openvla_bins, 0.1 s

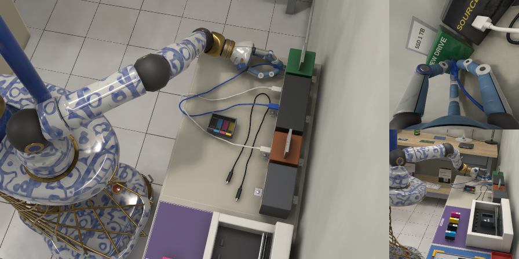R 259 -201 1484, 95 31 6, -19 39 90, 10, tips 0 -13 146, 12 7 146, -11 7 146. Base. Camera 1303, -4 -43 -90

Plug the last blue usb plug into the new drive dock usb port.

128 128 128 128 128 128 0 128 128 128 128 128 128 127 128 128 128 128 128
